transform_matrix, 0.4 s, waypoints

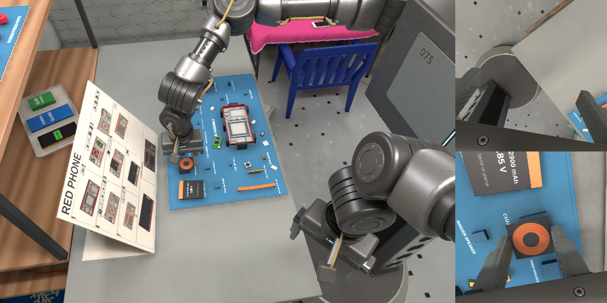R 613 -218 40, 0 0 -100, 99 -10 0, 46. L 402 190 245, 0 0 -100, 59 -81 0, 110. Base. Camera 623 349 836, -14 -58 -80, -97 23 0
right matrix: 0.104 0.995 0.000 0.613 0.995 -0.104 0.002 -0.218 0.002 0.000 -1.000 0.040; gripper: 0.046
left matrix: 0.810 0.587 0.001 0.402 0.587 -0.810 0.003 0.190 0.003 -0.002 -1.000 0.245; gripper: 0.110
base: 0.000 0.000 0.000

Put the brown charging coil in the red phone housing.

right matrix: 0.523 0.852 0.004 0.558 0.852 -0.523 -0.001 -0.248 0.001 0.004 -1.000 0.059; gripper: 0.044
left matrix: 0.810 0.587 0.001 0.402 0.587 -0.810 0.003 0.189 0.003 -0.002 -1.000 0.245
